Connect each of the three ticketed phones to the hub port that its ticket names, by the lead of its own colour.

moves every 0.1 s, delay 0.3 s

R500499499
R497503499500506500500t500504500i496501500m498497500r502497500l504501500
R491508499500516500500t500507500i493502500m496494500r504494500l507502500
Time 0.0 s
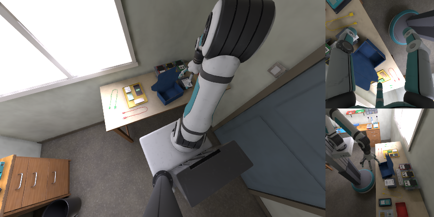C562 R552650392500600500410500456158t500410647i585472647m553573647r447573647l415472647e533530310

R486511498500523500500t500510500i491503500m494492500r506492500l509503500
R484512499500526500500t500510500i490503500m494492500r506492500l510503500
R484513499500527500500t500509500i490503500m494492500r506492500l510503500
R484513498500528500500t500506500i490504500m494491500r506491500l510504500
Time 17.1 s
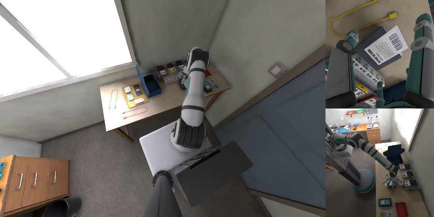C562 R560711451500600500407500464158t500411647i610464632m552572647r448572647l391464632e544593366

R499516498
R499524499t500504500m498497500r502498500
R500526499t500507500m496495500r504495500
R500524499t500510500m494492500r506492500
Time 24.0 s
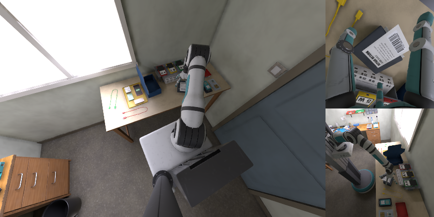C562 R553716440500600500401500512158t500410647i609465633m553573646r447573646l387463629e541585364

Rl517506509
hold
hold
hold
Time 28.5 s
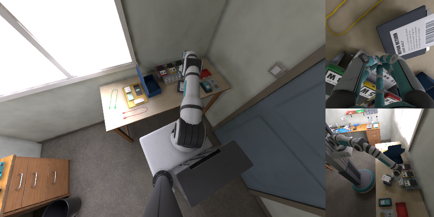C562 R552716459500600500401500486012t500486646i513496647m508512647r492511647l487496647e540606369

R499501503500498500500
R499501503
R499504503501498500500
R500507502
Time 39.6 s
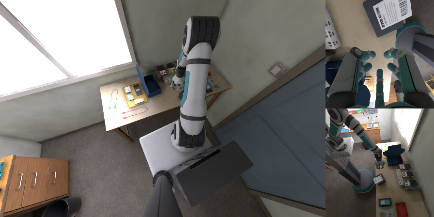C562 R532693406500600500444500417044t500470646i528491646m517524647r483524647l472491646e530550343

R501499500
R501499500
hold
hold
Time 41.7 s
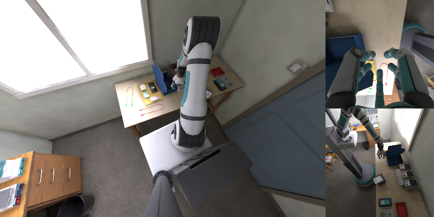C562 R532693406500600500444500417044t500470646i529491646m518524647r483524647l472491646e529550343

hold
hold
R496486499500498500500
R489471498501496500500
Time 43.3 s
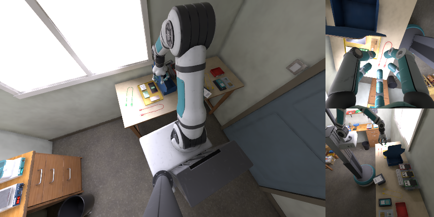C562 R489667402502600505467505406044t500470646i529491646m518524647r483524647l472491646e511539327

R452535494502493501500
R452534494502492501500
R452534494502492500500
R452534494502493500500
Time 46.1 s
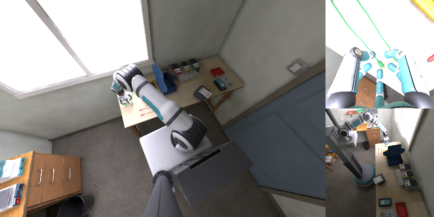C562 R410730394499599514507514401044t500470646i529491646m518524647r483524647l472491646e464593339

R490512499500499500500
R490514498
R493512499
R498511499
R501511499
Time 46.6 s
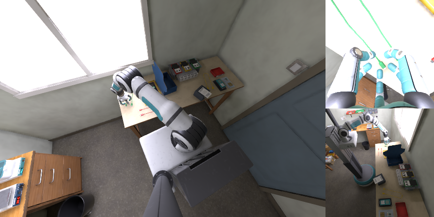C562 R408732394499599514507514401044t500470646i529491646m518524647r483524647l472491646e462597339

R501506499
hold
hold
Rt500501500i499500500m499500500r500499500l501501500
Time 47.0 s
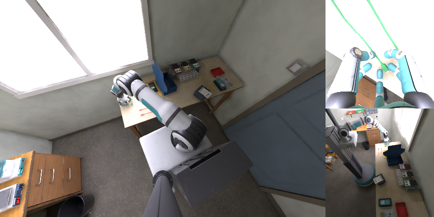C562 R406738394499599514508514401043t500470646i529491646m518524646r483524646l472491646e461603339

Rt500505500i495501500m497497500r502496500l504502500
Rt500508500i492502500m495494500r504494500l508503500
Rt500510500i490503500m493492500r506492500l510503500
Rt500511500i489504500m493491500r507491500l511503500
Rt500500499i499501499m499499499r501499499l502500499
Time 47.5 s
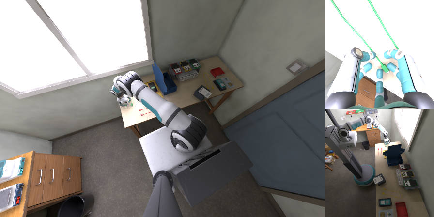C562 R406738394499599514508514401039t500473646i526491646m517522646r484522646l474492647e461603339

Rt500499499i499501498m499499498r502499498l502500498
Rt500498499l500500498
Rt500503499i497501498m497498498r503498498l503501498
Ri497501499r503498499l502501499
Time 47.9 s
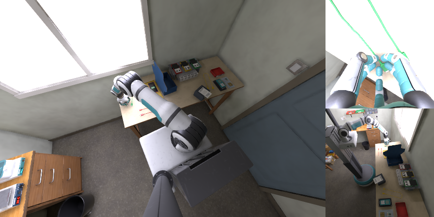C562 R406739394499599514508514401025t500480646i518494646m513516646r487516646l482494646e461603339

hold
hold
hold
hold
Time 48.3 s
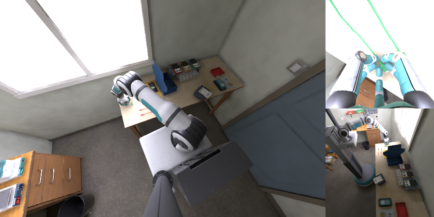C562 R406739394499599514508514401022t500483645i516495644m513515645r487515645l484495644e461603339

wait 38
R501499500
hold
hold
R502500499
hold
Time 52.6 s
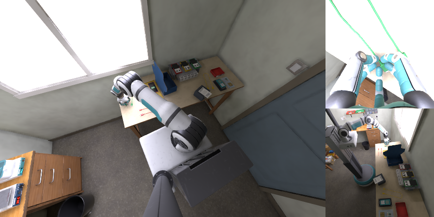C562 R406739394499599514508514401021t500483645i515495644m513515645r487514645l484495644e461603339

R501500500
R501500500
R501501500
R501502500
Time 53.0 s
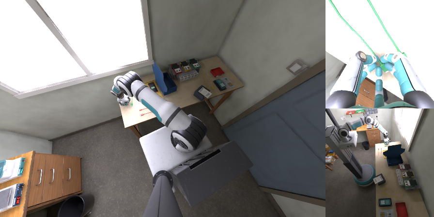C562 R406739394499599514508514401021t500483645i515495644m513515645r488514645l484495644e461603339

hold
R502503500
hold
hold
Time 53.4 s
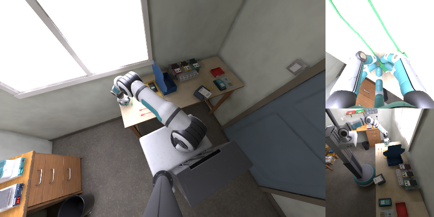C562 R406739394499599514508514401020t500483645i515495644m513514644r488513644l484495644e461604340

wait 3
R502501500m497500500
R502500500
R502498500
R502496500m497500500
R501494500
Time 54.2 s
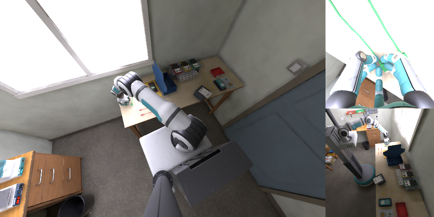C562 R406739394499599514508514401020t500483645i515495644m513514644r488513644l484495644e461604340

R501491499
R501489499
R501487499
R501486500
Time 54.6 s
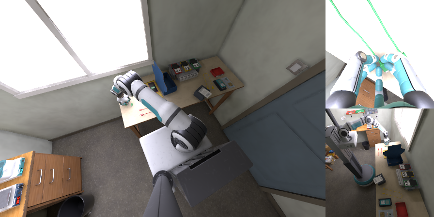C562 R406738394499599514508514401021t500483645i515495644m513514645r487514645l484495644e461602339

R502486500
R502490500
hold
R501499499
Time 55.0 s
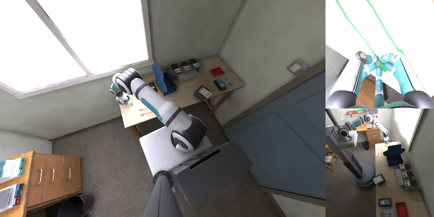C562 R406732394499599514508514401021t500483645i515495644m513514645r487514645l484495644e462597339

hold
hold
hold
R501503499i499500500m496499499r504499499l501501500
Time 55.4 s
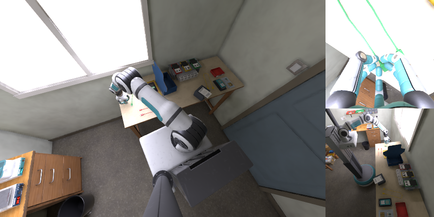C562 R406731394499599514508514401021t500483645i515495644m513514645r487514645l484495644e462597339

R502508499t500501500m496498499r504498499l502501500
R502512499i498500499m496498498r504498498l502501499
R501512500
R501510500
R501507500
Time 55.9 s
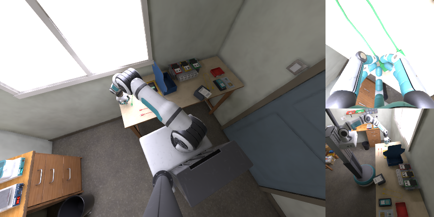C562 R406735394499599514508514401020t500484645i514495644m513514645r487513645l486496644e462599339

R501504500500500501500t500501500m496499499r504499499l501500500
R502502499
R502501499
R501501499i499501500m495498498
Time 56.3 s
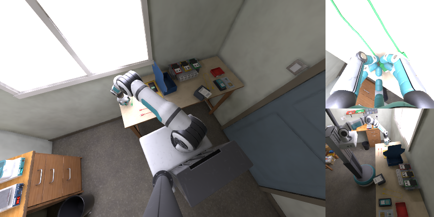C562 R406738394499599514508514401019t500484645i514495643m513513645r488512645l487496643e461603339

R501501499r505498498
R501501500t500501499
R501502500i499500500m495499499l501500500
R501503500m495499499r504499499
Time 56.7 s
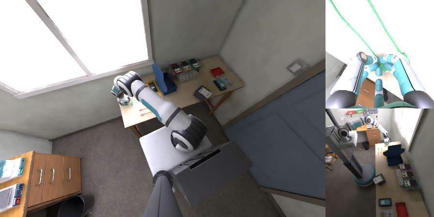C562 R406739394499599514508514401018t500485645i513496643m513512645r488512645l487496643e461603339

Rt500501500
R502503500
hold
hold
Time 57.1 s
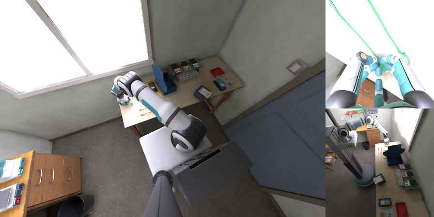C562 R406739394499599514508514401017t500485645i512496643m513512644r488511644l488496643e461604340

R501501500
R501499500m495499499
R501498500
R502496500r505499499
R502493499
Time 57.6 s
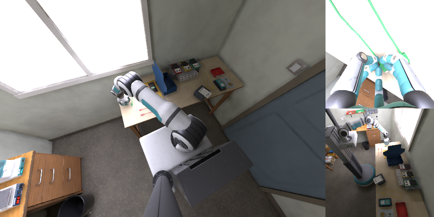C562 R406739394499599514508514401017t500485645i512496643m513512644r488511644l488496643e461604340

R501491499i499500500
R501490499
R501487500t500501500
R501485500
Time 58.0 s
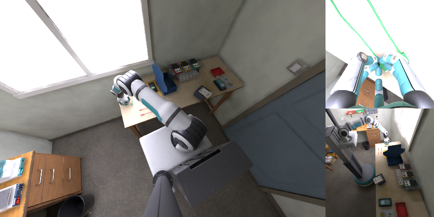C562 R406738394499599514508514401017t500485645i512496643m513512645r488512645l488496643e461602339

R502486499
R501490499
hold
hold
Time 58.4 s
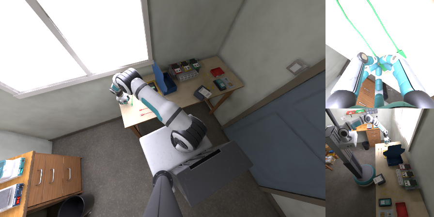C562 R406732394498599514508514401016t500486645i512496643m513512645r488512645l488496643e462597339

R502499500
hold
hold
hold
R501492499499505500500
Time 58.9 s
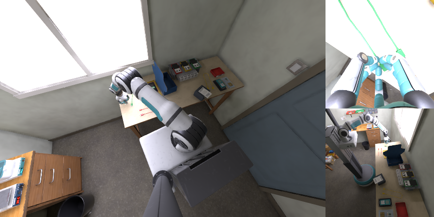C562 R406731394499599514508514401016t500486645i512496643m513512645r488512645l488496643e462596339

R502485498498511500500
R502478498497516500500
R503474497495520500500
R503470497495523501500
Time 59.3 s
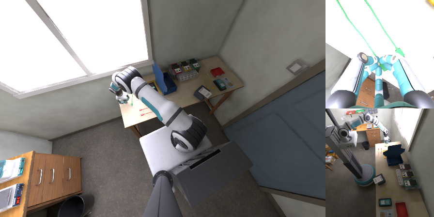C562 R406728394500599513500513401016t500486645i512496643m513512645r488512645l488496643e463594338

R504470497495525501500
R504470497495526502500
R504471497495526502500
R505472497496525502500
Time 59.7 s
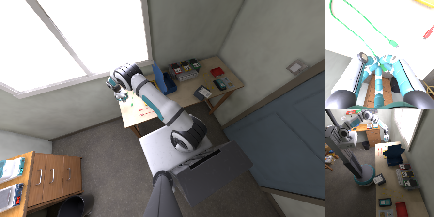C562 R407717392502600505467506406016t500486645i512496643m513512645r488512645l488496643e465587338

R505473498496525503500
R505474497496526503500
R505474497496526503500
R505474497497525504500
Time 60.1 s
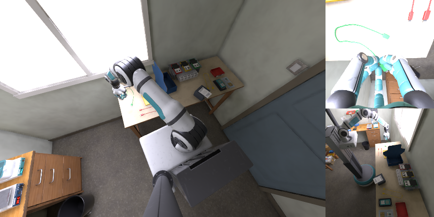C562 R408706391499600500438499421016t500486645i512496643m513512645r488512645l488496643e467581338

R506474498498525504500
R506474498498525504500
R505474497498525504500
R505473497498526505500
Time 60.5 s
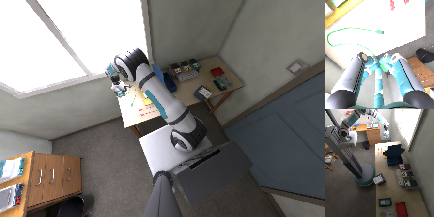C562 R410696390493600496413492451016t500486645i512496643m513512645r488512645l488496643e472572336

R505473497499526505500
R506473497500525505500
R506473497500525505500
R506473497500526504500
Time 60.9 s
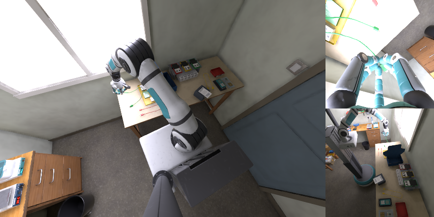C562 R411683389484599499402484492016t500486645i512496643m513512645r488512645l488496643e479559332

R506473497501526504500
R505473497501525504500
R505472496502525504500
R505472496502526504500
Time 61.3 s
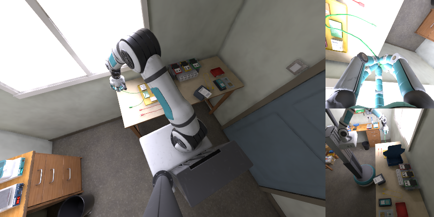C562 R413672388479597507407477530016t500486645i512496643m513512645r488512645l488496643e485550326

R505472497503526504500
R506471497503526504500
R506470497503526504500
R505468496504526503500
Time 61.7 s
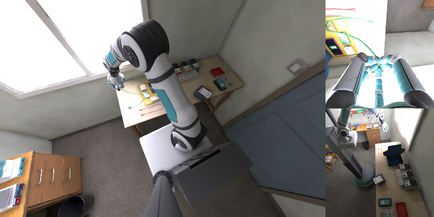C562 R414660388478596519426471561016t500486645i512496643m513512645r488512645l488496643e490542318

R504466496504526503500
R504464495505526502500
R504461495505526502500
R503458495505525502500
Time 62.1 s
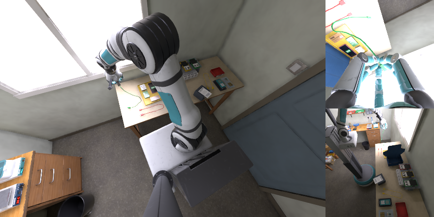C562 R416647387482593532456464582016t500486645i512496643m513512645r488512645l488496643e495537310

R504456494505524501500
R503455491505523501500
R503457486505522500500
R503461479504519500500
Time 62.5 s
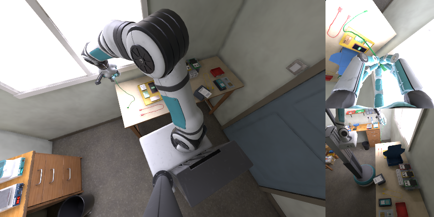C562 R417629385494590543489456589016t500486645i511496643m513512645r488512645l488496643e498533304

R503465472503516500500
R504472465502513499500
R505478460501510499500
R504482458500508500500
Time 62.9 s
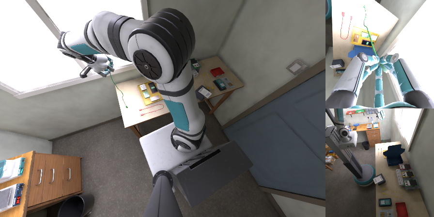C562 R418612377507587548514451586016t500486645i511496643m513512645r488512645l488496643e500531298

R504484459500507500500
R504487465500506500500
R503490473500505500500
R503494485
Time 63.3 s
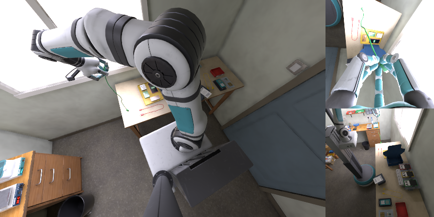C562 R419604359514586548525450583016t500486645i511496643m513512645r488512645l488496643e504529292

hold
R502499500499500500500
hold
hold
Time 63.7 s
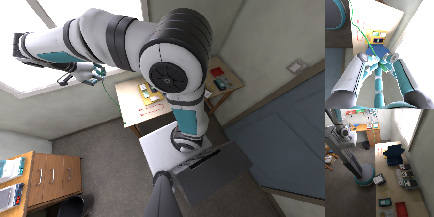C562 R420602352516586548528450582016t500486645i511496643m513512645r488512645l488496643e505528291

hold
hold
hold
hold
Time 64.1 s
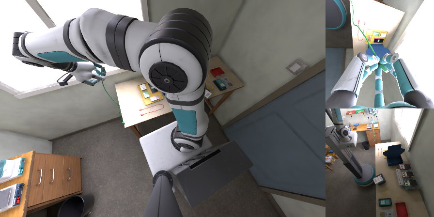C562 R420602352516587547528450582016t500486645i511496643m513512645r488512645l488496643e505528290

hold
hold
hold
hold
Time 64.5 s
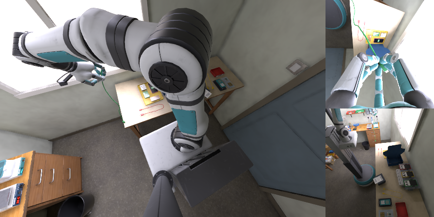C562 R420602352516587547528450582016t500486645i511496643m513512645r488512645l488496643e505528290

hold
hold
hold
hold
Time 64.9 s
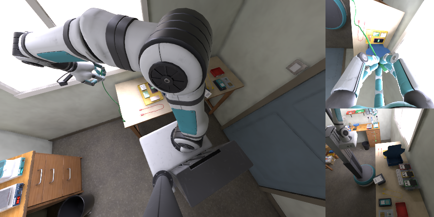C562 R420602352516587547528450582016t500486645i511496643m513512645r488512645l488496643e505528290

hold
hold
hold
hold
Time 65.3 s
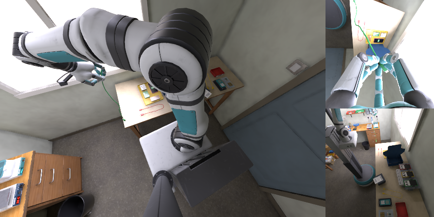C562 R420602352516587547528450582016t500486645i511496643m513512645r488512645l488496643e505528290

hold
hold
hold
hold
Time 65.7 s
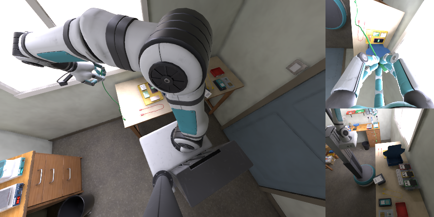C562 R420602352516587547528450582016t500486645i511496643m513512645r488512645l488496643e505528290

hold
hold
hold
hold
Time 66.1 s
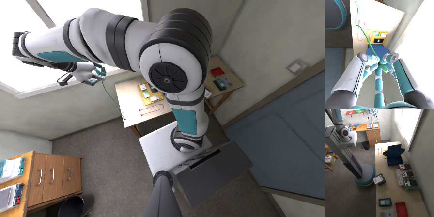C562 R420602352516587547528450582016t500486645i511496643m513512645r488512645l488496643e505528290

hold
hold
hold
hold
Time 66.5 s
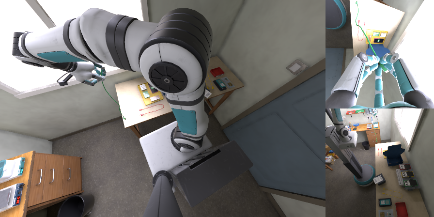C562 R420602352516587547528450582016t500486645i511496643m513512645r488512645l488496643e505528290

hold
B500498500
B500496500
B500495500
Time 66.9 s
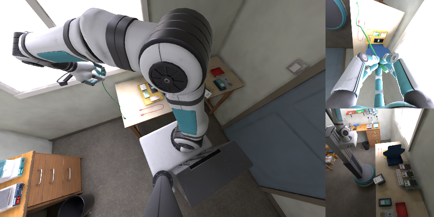C562 R420602352516587547528450582016t500486645i511496643m513512645r488512645l488496643e505528290

B500494500
B499492500
B499491500
B499491500
